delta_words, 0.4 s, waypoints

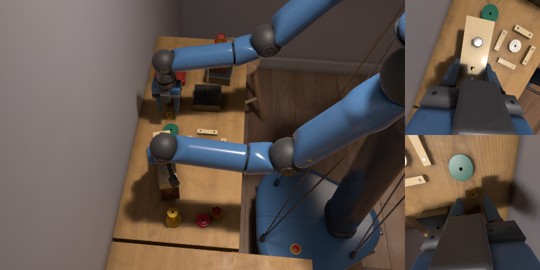R -116 1145 924, 0 100 0, -100 0 9, 48. L -115 1103 687, -7 90 42, 99 0 17, 56. Base. Camera 1204, 0 82 57, 100 0 0

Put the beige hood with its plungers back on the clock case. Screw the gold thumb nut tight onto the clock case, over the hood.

R down 16 tipaway 0 L left 1 away 1 ccw 1 close 10 B500500500
